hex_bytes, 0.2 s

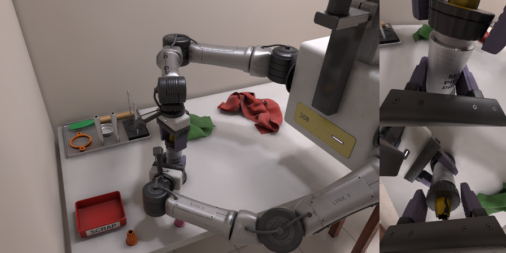R -46 581 734, 0 100 0, -63 0 78, 61. L -45 663 735, 25 7 97, 97 0 -25, 49. Base. Camera 742, 0 58 81, 100 -1 0

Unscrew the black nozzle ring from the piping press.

7F77FF8018017FFA915A4800800800800800800985800800800
